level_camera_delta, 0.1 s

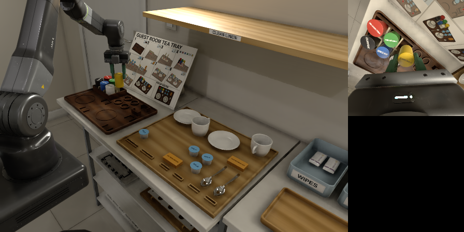R -251 486 1151, 0 100 0, 100 0 -3, 41. Base. Camera 1459, 2 52 85, 100 -4 0

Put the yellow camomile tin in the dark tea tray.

R493504507500499500490 B500500500
